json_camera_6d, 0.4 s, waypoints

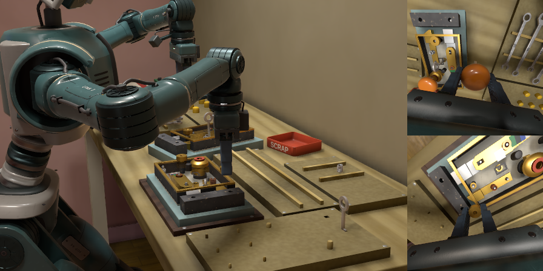R 45 62 1174, 3 96 28, -2 -27 96, 23. L -55 -139 1634, 3 96 28, -32 -25 91, 51. Base. Camera 460, -3 -96 -27
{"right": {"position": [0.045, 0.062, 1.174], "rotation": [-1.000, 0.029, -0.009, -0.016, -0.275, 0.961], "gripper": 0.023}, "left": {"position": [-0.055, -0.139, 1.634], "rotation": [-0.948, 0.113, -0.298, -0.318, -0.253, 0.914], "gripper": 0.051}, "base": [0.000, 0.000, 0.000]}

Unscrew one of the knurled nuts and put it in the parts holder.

{"right": {"position": [0.086, 0.068, 1.170], "rotation": [-0.677, -0.180, 0.714, 0.735, -0.213, 0.644], "gripper": 0.012}, "left": {"position": [-0.054, -0.140, 1.633], "rotation": [-0.953, 0.109, -0.284, -0.303, -0.252, 0.919], "gripper": 0.041}, "base": [0.000, 0.000, 0.000]}
